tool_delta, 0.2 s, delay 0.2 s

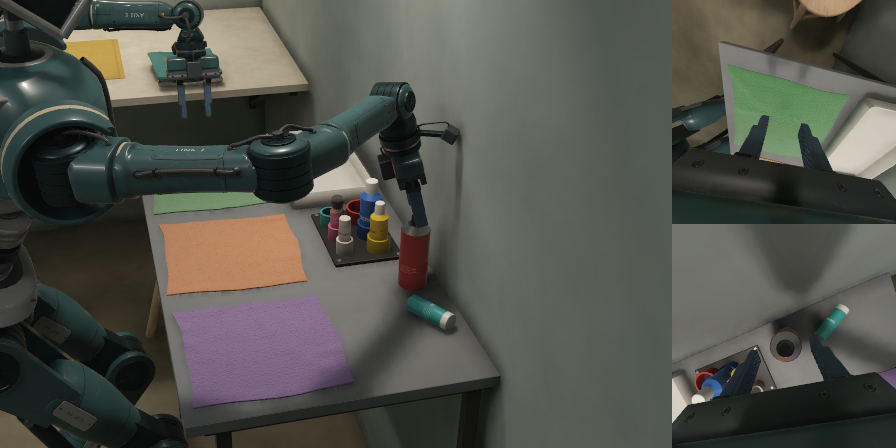R 155 791 1413, 26 97 2, 9 0 -100, 69. L -293 826 1896, 6 97 -25, 97 1 26, 42. Base. Camera 947, 1 50 86, 100 -2 0

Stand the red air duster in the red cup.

R489500545 L500500500 B500500500
